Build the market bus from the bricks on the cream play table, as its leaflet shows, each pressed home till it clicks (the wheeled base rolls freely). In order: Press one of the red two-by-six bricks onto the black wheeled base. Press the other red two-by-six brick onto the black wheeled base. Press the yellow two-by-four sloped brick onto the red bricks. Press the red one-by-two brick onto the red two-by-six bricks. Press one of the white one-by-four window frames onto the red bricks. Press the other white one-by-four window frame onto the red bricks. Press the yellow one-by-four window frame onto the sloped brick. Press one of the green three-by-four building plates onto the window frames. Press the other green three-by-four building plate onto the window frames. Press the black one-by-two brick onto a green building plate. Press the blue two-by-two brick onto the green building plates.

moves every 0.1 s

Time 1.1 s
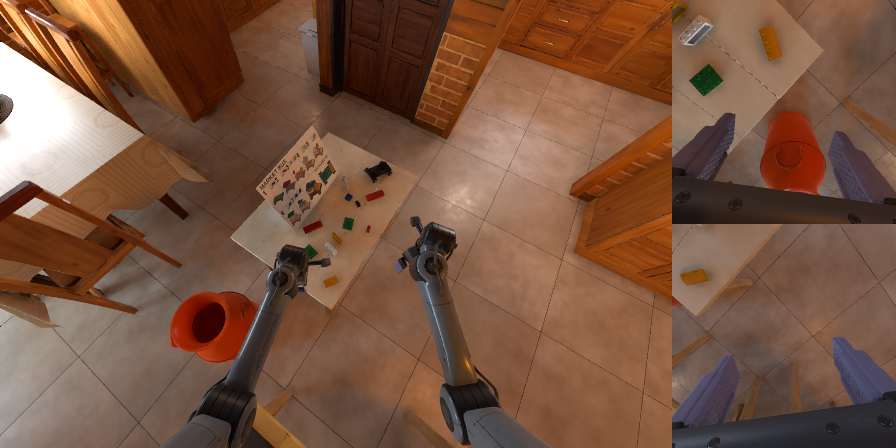C563 R560698313497600502591502540094e566651224 L471723307503600501496501400094e447650221

hold
L500494502502500500500
L501484504504500499500
L502472507507501498500
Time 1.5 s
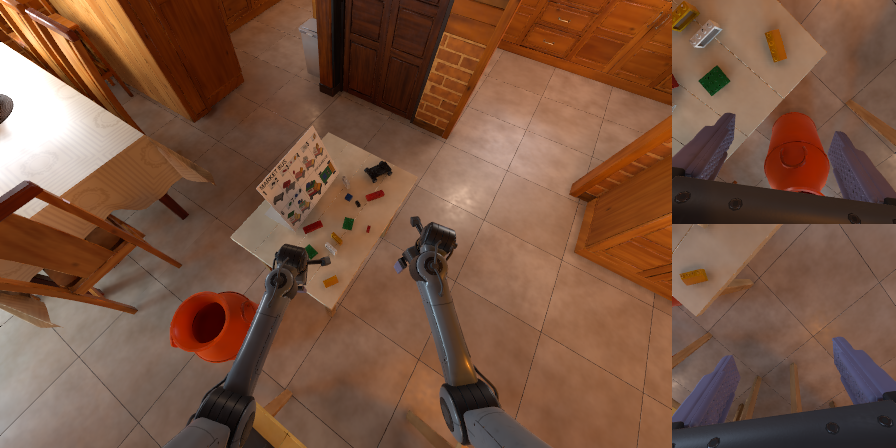C563 R560698313497600502591502540094e566651224 L471718308504600505496505400094e447650219

L503461511510501497500
L503455512512501497500
L503452513513501497500
L503450513513500497500
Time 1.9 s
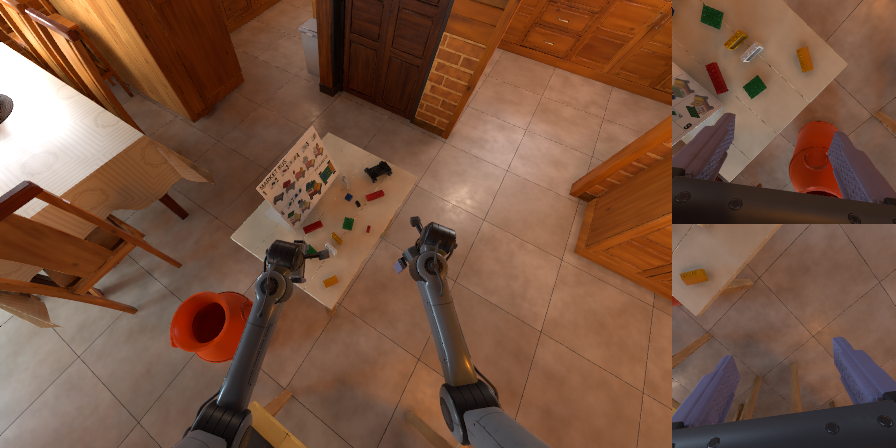C563 R560698313497600502591502540094e566651224 L473697314509597524495524403094e445651214

L503449514514500497500
L504450513513501497500
L504450513513501496500
L504448514513500496500
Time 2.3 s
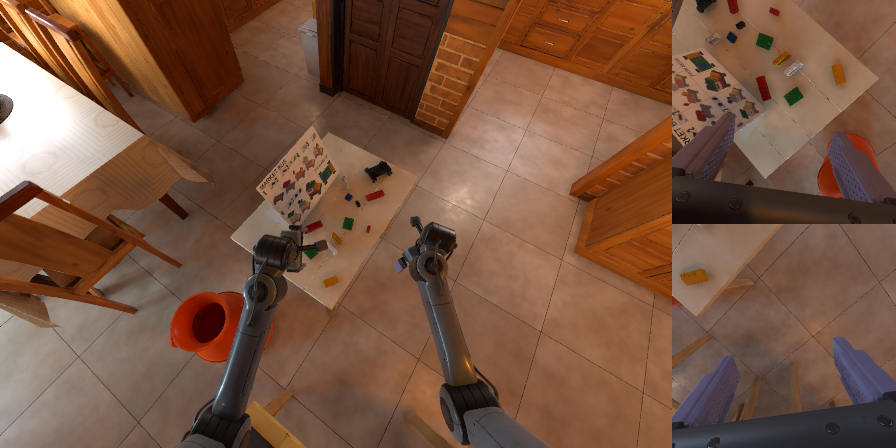C563 R560698313497600502591502540094e566651224 L474674320514589543496544410094e445651212

L503449513513500496500
L503449514514500496500
L504449513513499496500
L503448513513499496500
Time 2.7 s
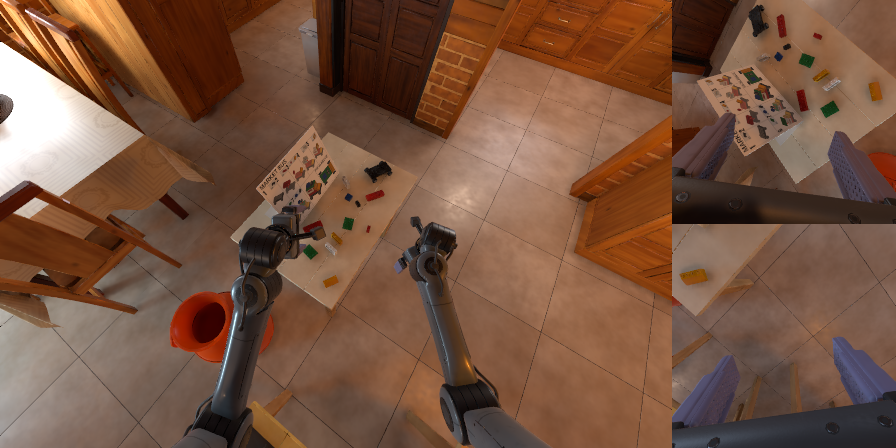C563 R560698313497600502591502540094e566651224 L476651326519578560500561421094e446651215

L503448513513500496500
L503452511512500496500
L503457510511499497500
L502466508509499498500
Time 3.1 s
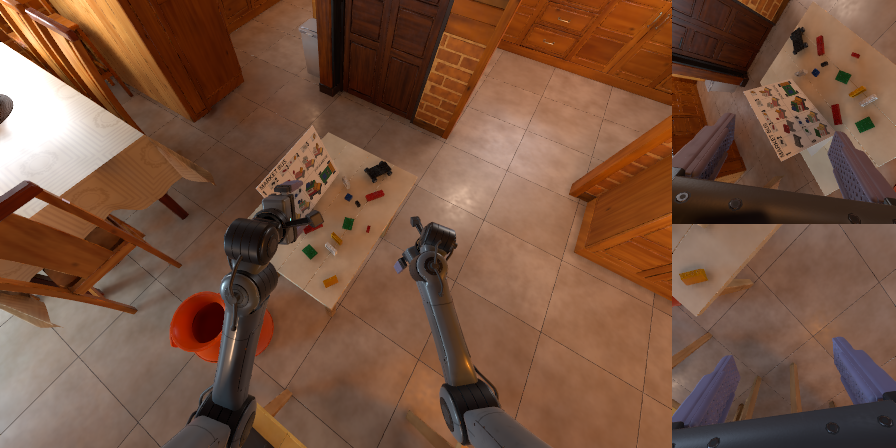C563 R560698313497600502591502540094e566651224 L477630330522565573504574433094e447650220

L501478506506500498500
L501488503503500498500
hold
hold
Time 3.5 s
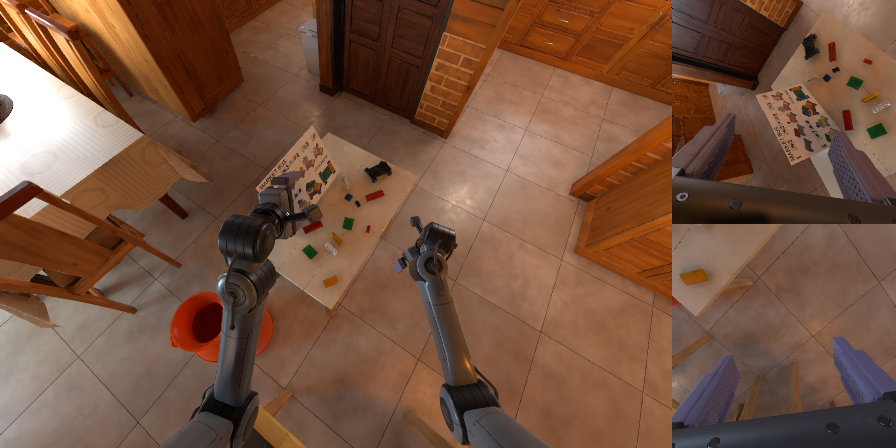C563 R561698313497600502591502540094e566651224 L477626332523561576506577436094e448649222

hold
hold
B500499502
B500497506
B499493513
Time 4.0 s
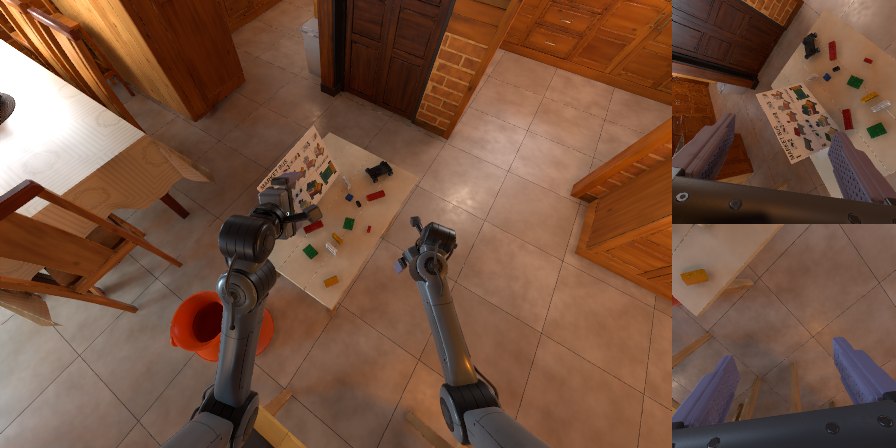C563 R560698313497600502591502540094e566651224 L477626332523561576506577436094e448649222

B499489520
B499486526
B498483532
B498479538
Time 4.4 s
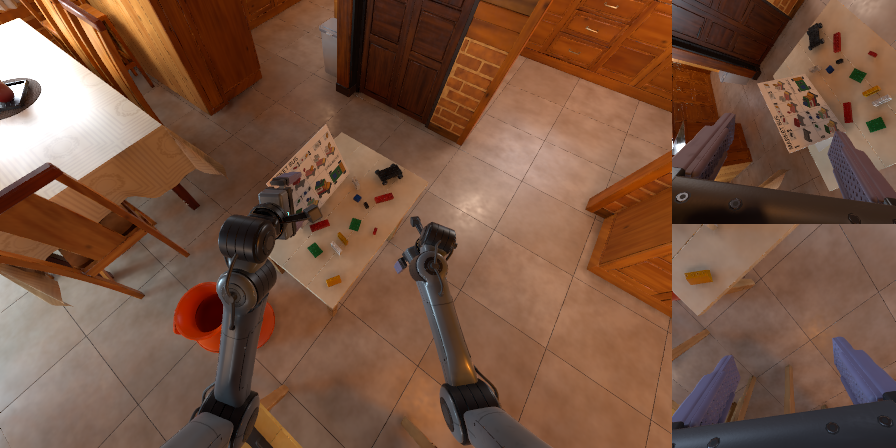C563 R560698314497600502591502540094e566651224 L477626332523561576506577436094e448649222

B498476543
B498474548
B498471554
B498468559
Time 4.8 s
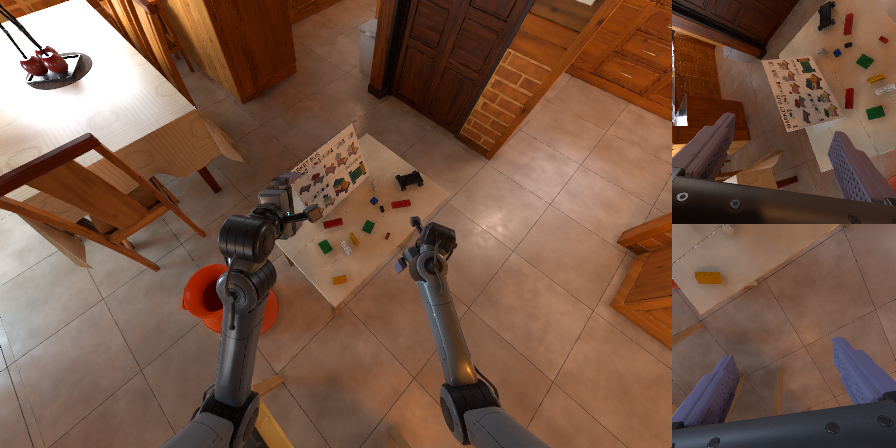C563 R560699313497600502591502540094e566651224 L477626332523561576506577436094e448649222

B498466563
B498464567
B498462571
B498460574
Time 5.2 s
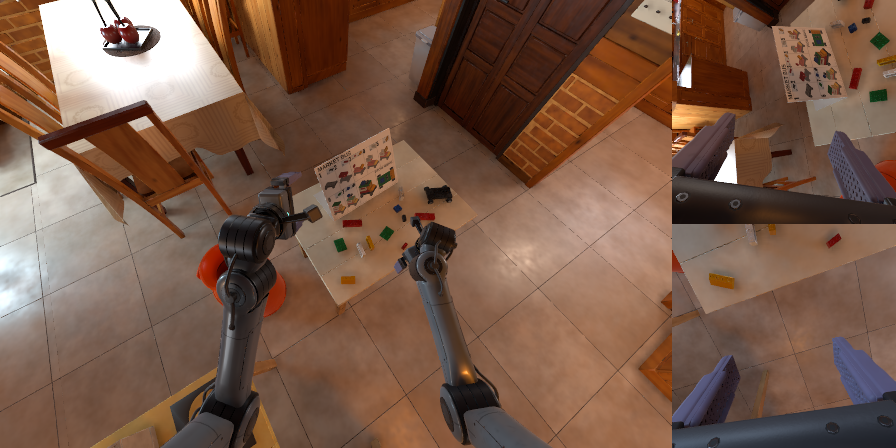C563 R560699313497600502591502540094e566651224 L477626332523561576506577436094e448649222

B498458576
B498457578
B498457580
B498456582
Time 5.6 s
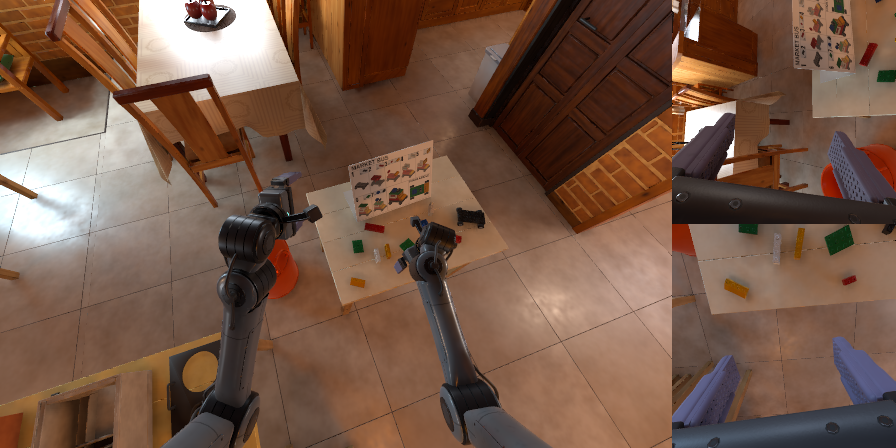C563 R561698313497600502591501540094e566651224 L477626332523561576506577436094e448649222

B498456582
B498456582
B498456581
B498456581
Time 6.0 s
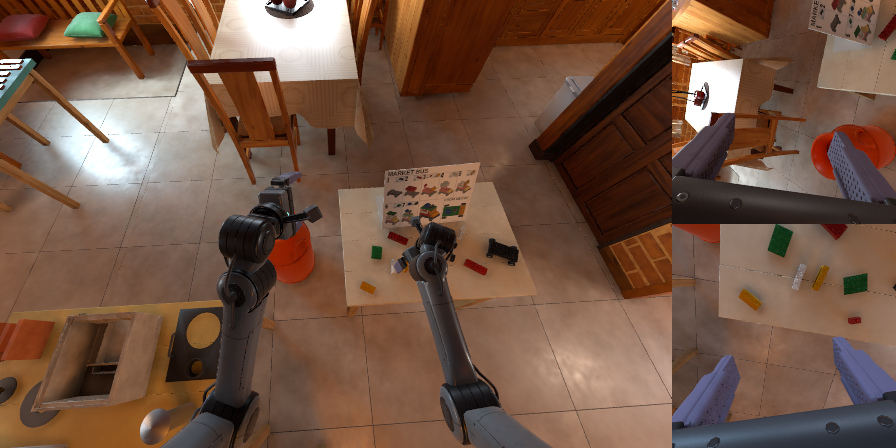C563 R560699313497600502591502540094e566651224 L477626332523561576506577436094e449649222

B498456580
B498458577
B498459575
B498461573
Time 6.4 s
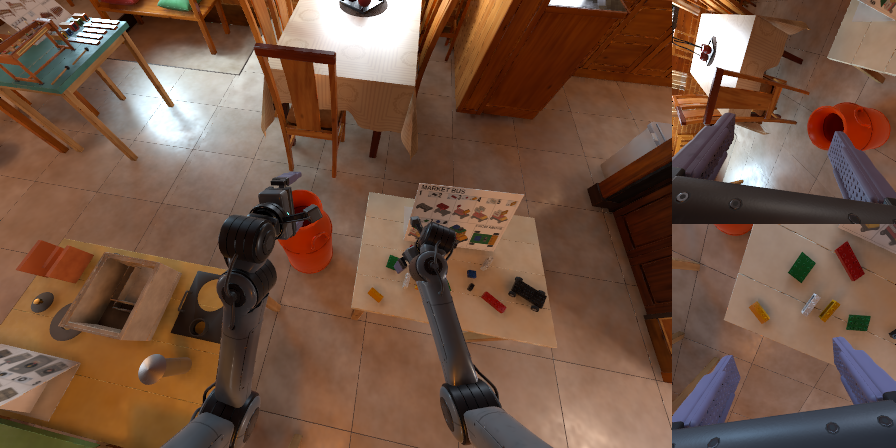C563 R560699313497600502591502540094e566651224 L477626332523561576506577436094e448649222

B498463569
B498464565
B498466561
B498469557
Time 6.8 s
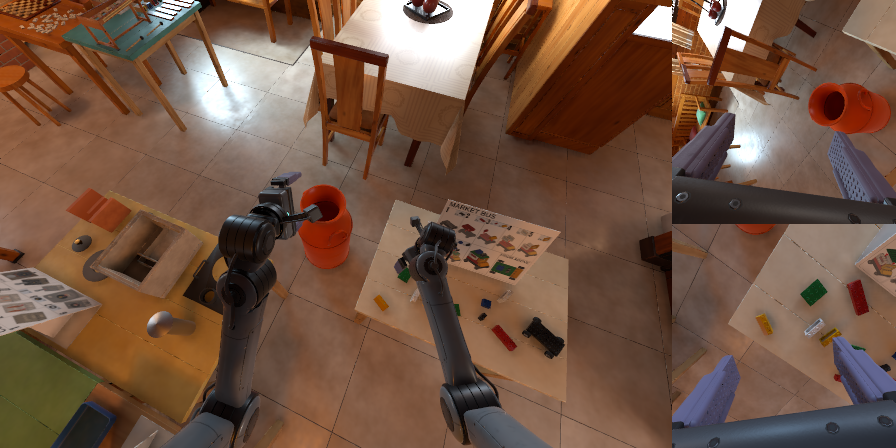C563 R561698313497600502591501540094e566651224 L477626332523561576506577436094e448649222

B498472552
B498475547
B498478542
B498481536
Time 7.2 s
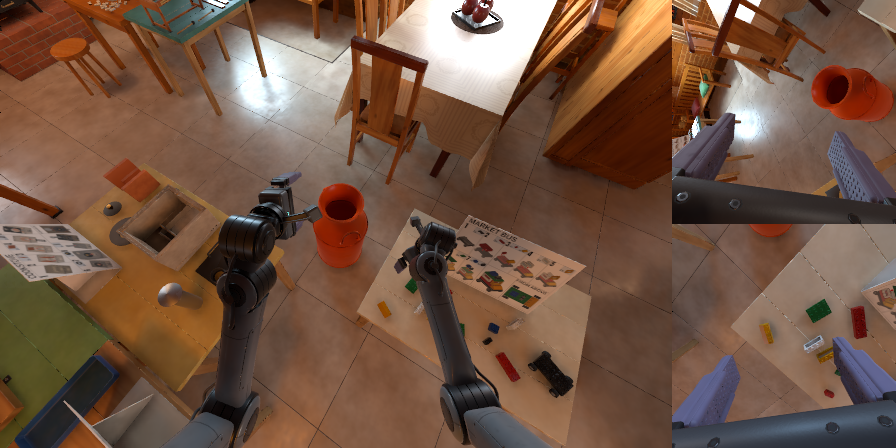C563 R561698313497600502591501540094e566651224 L477626332523561576506577436094e448649222

B501487530
B504494523
B505498517
B503499511
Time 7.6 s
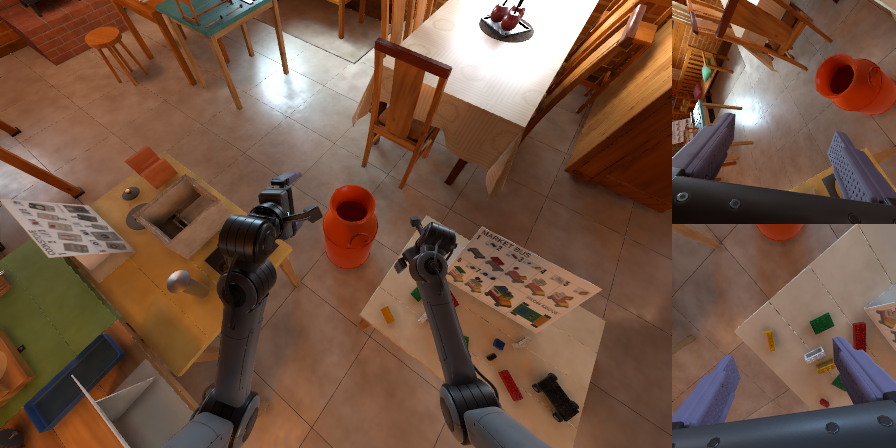C563 R560698314497600502591502540094e566651224 L477626332523561576506577436094e448649222

hold
hold
L500500500
hold
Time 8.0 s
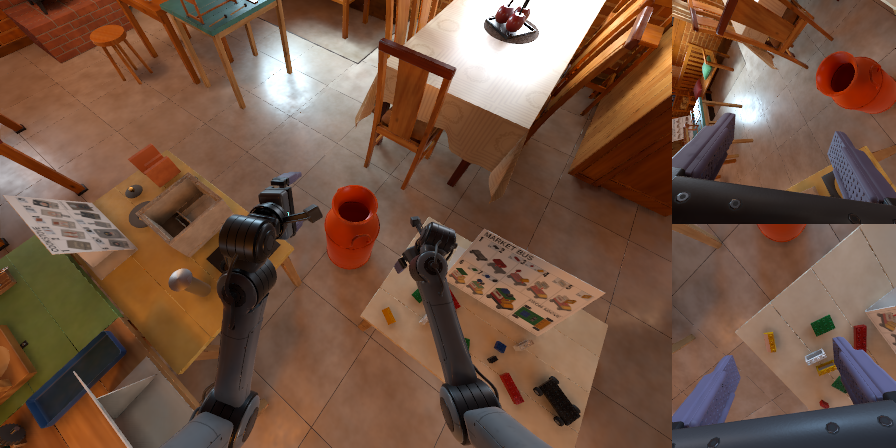C563 R560698313497600502591502540094e566651224 L477626332523561576506577436094e448649222

hold
hold
R501499502501498499500
R502497508503493497500
R504493517505487494500
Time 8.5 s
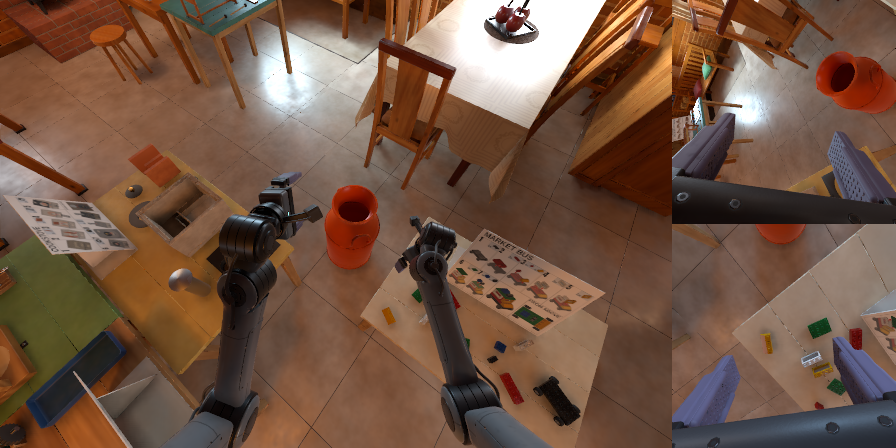C563 R561698315499600505589499545094e566650225 L477626332523561576506577436094e448649222

R505488526508479491500
R505484535511472487500
R504479542512465483500
R502475547513458479500
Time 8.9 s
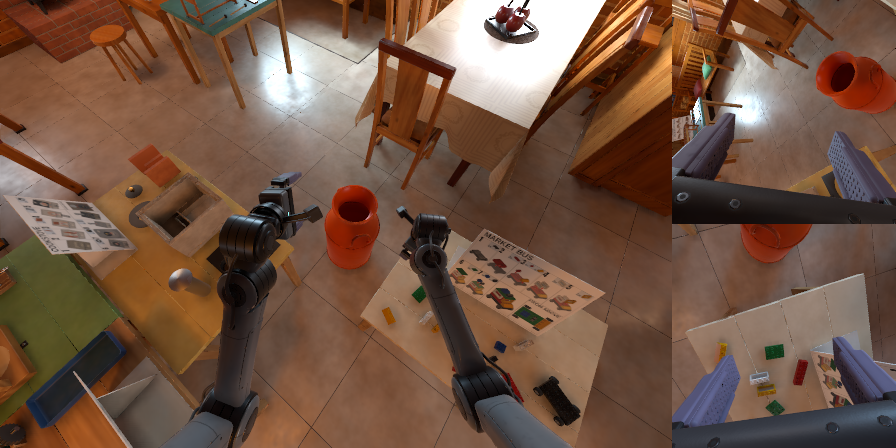C563 R563692327511598519567479571094e574648231 L477626332523561576506577436094e448649222

R497471550514452476500
R491470550513447472500e528487520
R485471547512444467500e531483521
R480475541510441463500
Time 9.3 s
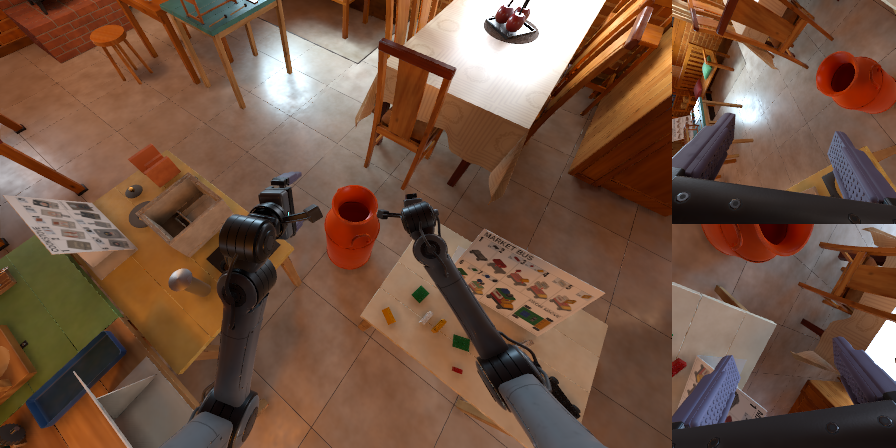C563 R559678352521581555474450583094e587642240 L477626332523561576506577436094e448649222

R478482531507439460500
R478491521505438458500
R482503509502437457500
R492513497499438456500e538467513
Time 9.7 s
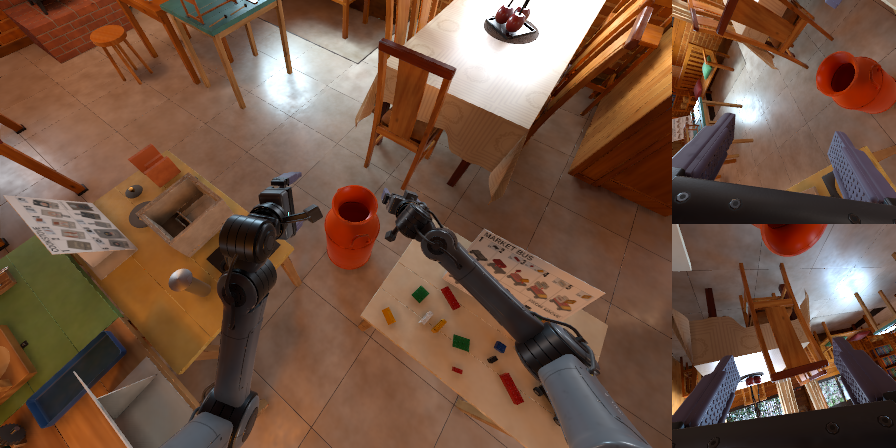C563 R550674362504566575401491513094e603630249 L477626332523561576506577436094e448649222

R507521487496440457500e539461512
R525526477493443458500e539457509
R543527468490447461500e537456505
R559525460486452465500e534455500
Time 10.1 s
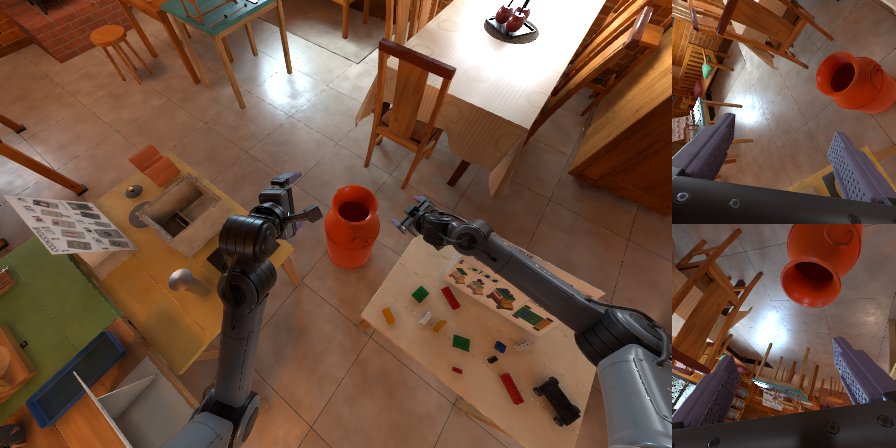C563 R560684352487576564440545434094e620612253 L477626332523561576506577436094e448649222

R570519454483457469500e531456496
R577512449481462474500e528458492
R577506445480468479500e524462489
R572500445480474485500e520466487
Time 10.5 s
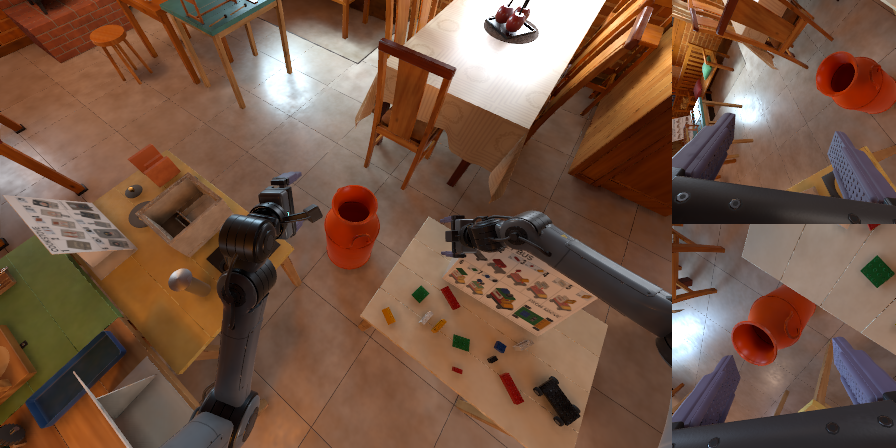C563 R592690331493594534507534406094e633593249 L477626332523561576506577436094e448649222

R563497446481479489500e516473486
R553494450483484493500e513479485
R541493456485488496500e509484489
R531493465488491498500e507487490
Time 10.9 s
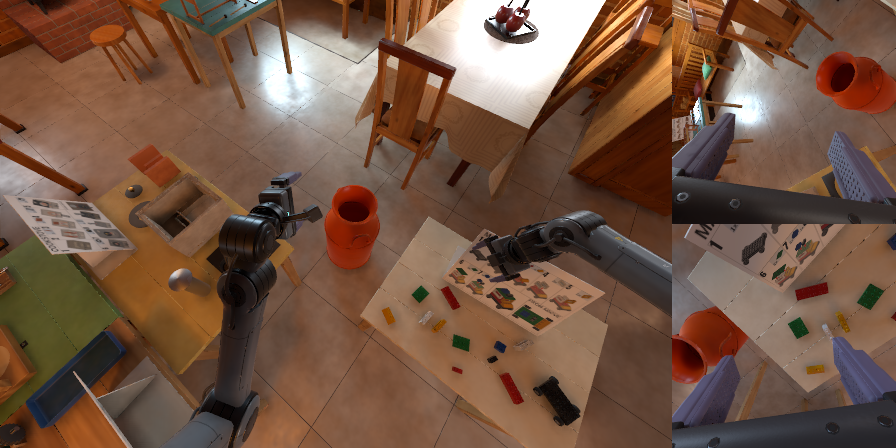C563 R617688309499600508535508407094e639583242 L477626332523561576506577436094e448649222

R520495476492495499500
R510497486495498499500
R503499496
R500500500
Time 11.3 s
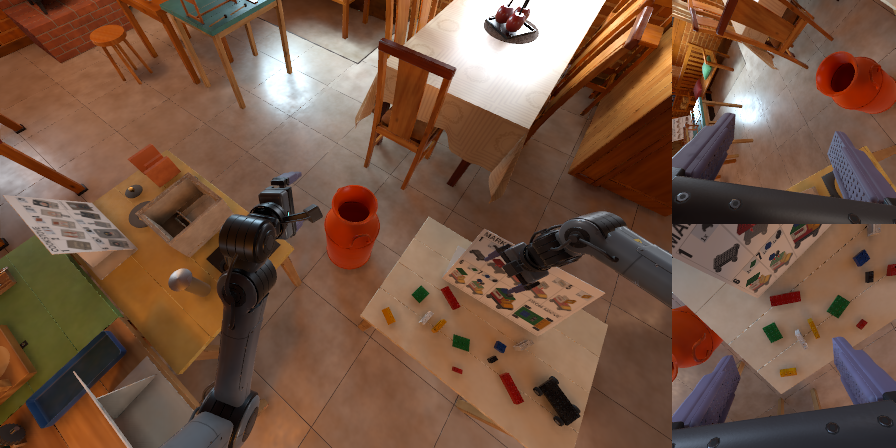C563 R622686302500600500539500408094e640581240 L477626332523561576506577436094e448649222

hold
hold
hold
R500504500e500503500 L500504500e500504500
R500510500e500509500 L500510500e500510500
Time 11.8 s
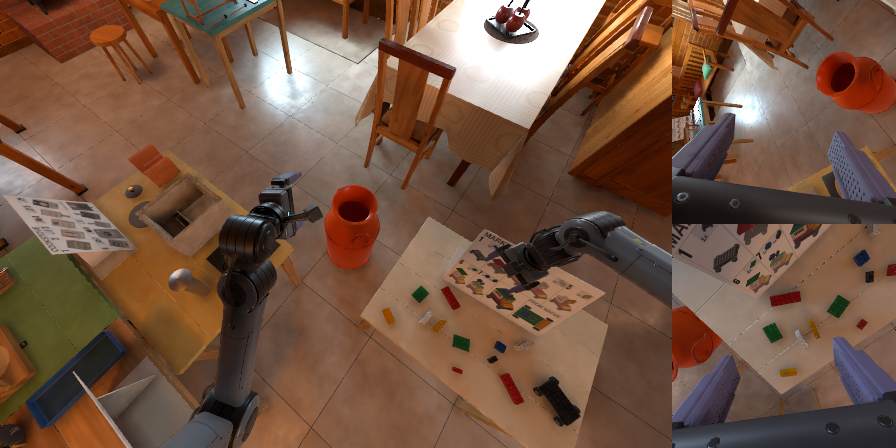C563 R622687302500600500539500408094e640581241 L477626332523561576506577436094e448650222

R500516500e500516500 L500516500e500517500
R500521500e500521500 L500521500e500520499
R500526500e499523501 L500526500e501521496
R500524500e499521501 L500524500e501520497
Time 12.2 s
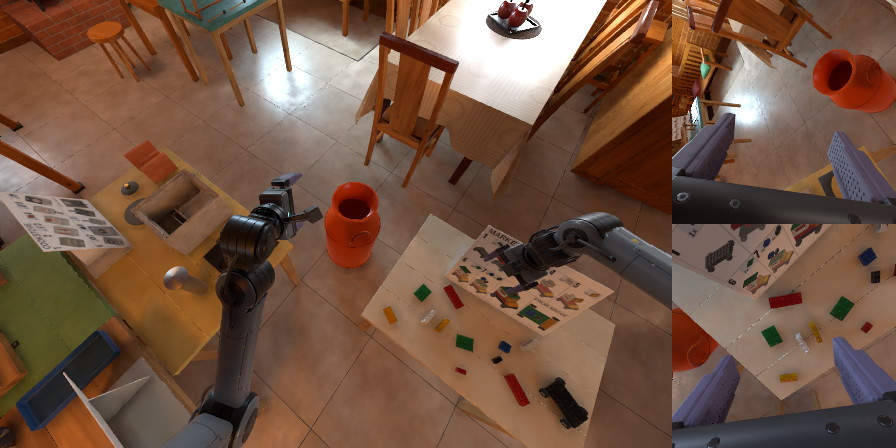C563 R622688302500600500539500408094e640582241 L477627332523561576506577436094e448650221

R500520500e500519500 L500520500e500520499
R500518501e501519499 L500518500e500520501
R500521500e500521500 L500521500e500521500
R500521499e500521500 L501521500e500521500
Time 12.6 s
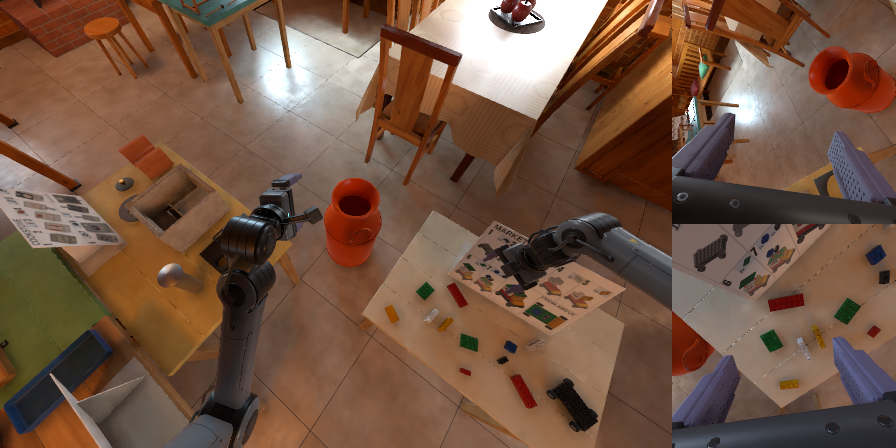C563 R622688302500600500539500408094e640582241 L477627332523561576506577436094e448650221

R500520499e500520499 L500520500e500520500
R501519500e500519499 L500518500e500519500
R501518500e500518500 L500518500e500519501
R500519501e500519500 L500520500e500520500
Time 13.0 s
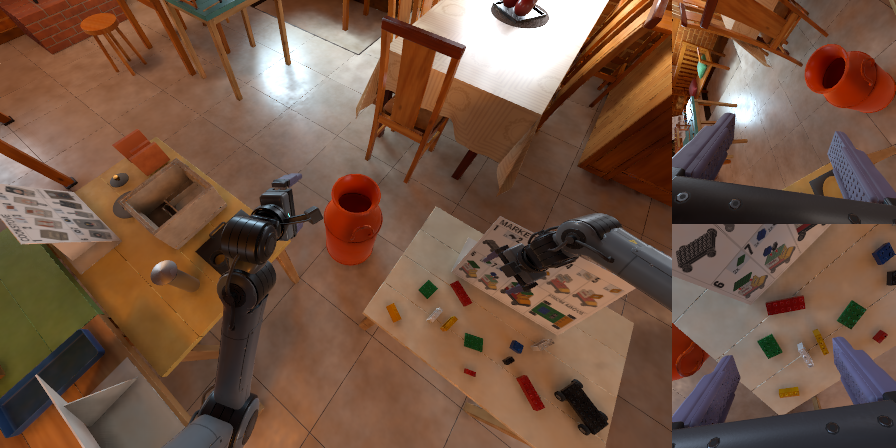C563 R622688302500600500539500408094e640582241 L477627332523561576506577436094e448650221

R500519501e500520500 L500520500e500520500
R499519499e500520499 L500519500e500520501
R500516500e501518498 L500515500e500520503
R500510500e501513498 L500509500e500515504
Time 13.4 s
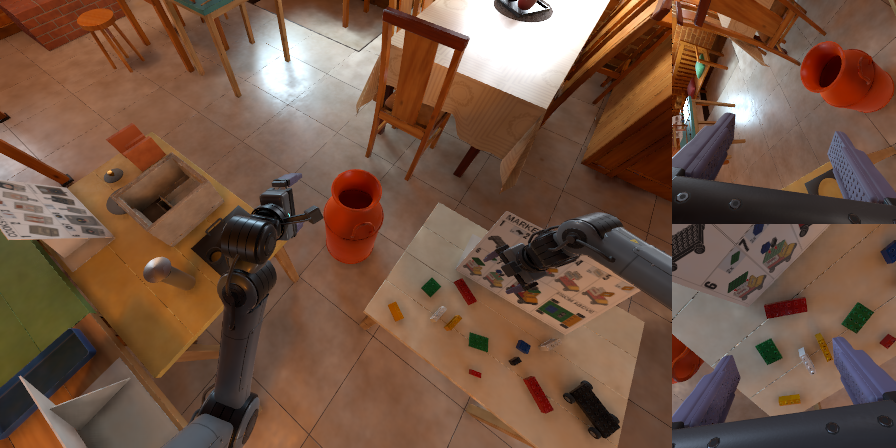C563 R622687302500600500539500408094e640581241 L477626332523561576506577436094e448650221

Le500506502
L500501500
hold
R500502500
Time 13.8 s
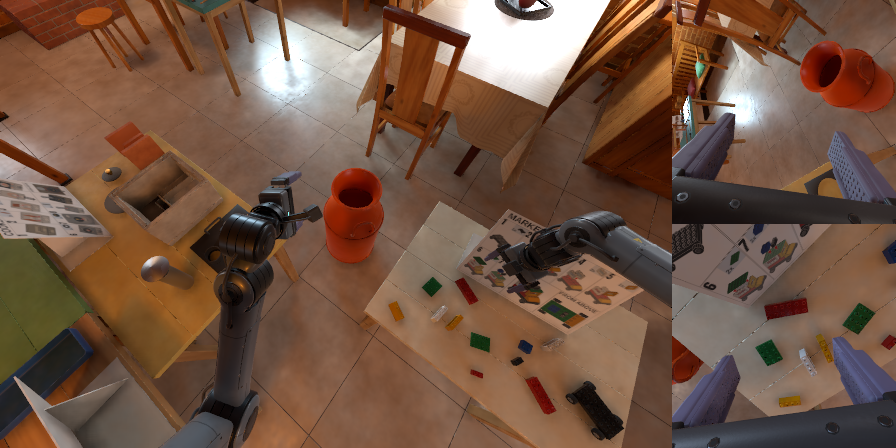C563 R622686302500600500539500408094e640581241 L477626332523561576506577436094e448649222

hold
hold
R500501500
R500504500e500504499 L500500500e500503503
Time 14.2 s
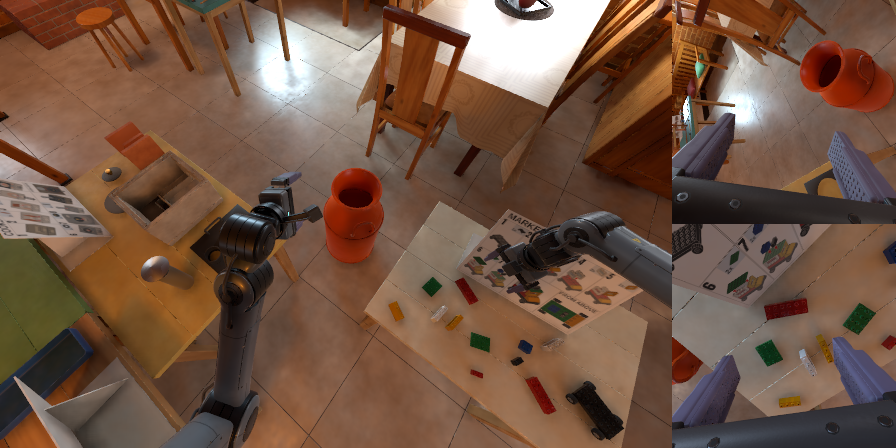C563 R622687302500600500539500408094e640581241 L477626332523561576506577436094e448649222

R500507500e500507499 Le499506506
R500508500e500508499 Le499508508
R500509500e500509499 Le499508509
R500512500e500512499 Le499510510
